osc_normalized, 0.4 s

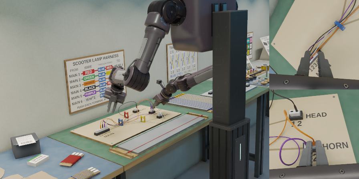R 515 -116 836, 70 9 -71, 12 -99 0, 7. L 481 239 905, 37 11 -92, -71 -61 -35, 15. Base. Camera -939 1242 1442, 75 -62 -24, -65 -76 -5

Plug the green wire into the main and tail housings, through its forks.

[-0.074, -0.008, 0.022, 0.000, 0.000, 0.000, 0.85, -0.218, 0.117, 0.003, 0.370, -0.127, -0.212, 0.73, 0.000, 0.000, 0.000]
